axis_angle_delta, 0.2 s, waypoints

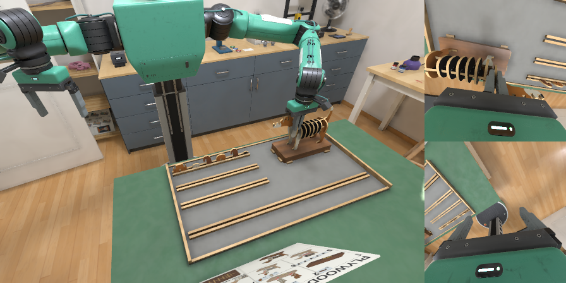R 427 -348 391, -1 0 -100, -39 -92 0, 110. L 479 432 170, -1 0 -100, 1 -100 0, 5. Base. Camera 1040 -106 687, -74 23 -64, 32 95 -3

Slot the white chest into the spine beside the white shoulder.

right position: 0.0 0.0 0.0
left position: 0.0 0.0 -0.1; gripper: 2.0
base: 0.0 0.0 0.0
